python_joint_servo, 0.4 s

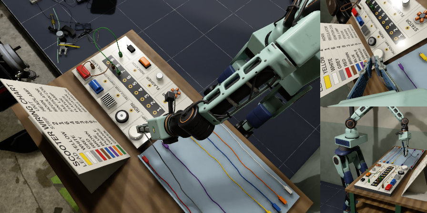R joints -33 43 -26 93 -24 38 -47, 637 11 163, 32 -45 -83, -92 7 -39, 13. Torso joints 402. Base. Camera 729 269 945, -21 -35 -91, -87 50 1
arm.servo_j([-0.575, 0.746, -0.445, 1.626, -0.423, 0.656, -0.813])
arm.gripper.move(0.013)
torso.move(0.402)
base.move(0.000, 0.000, 0.000)

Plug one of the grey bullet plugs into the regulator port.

arm.servo_j([-0.193, 0.479, -0.280, 1.753, -0.151, 0.495, -0.990])
arm.gripper.move(0.000)
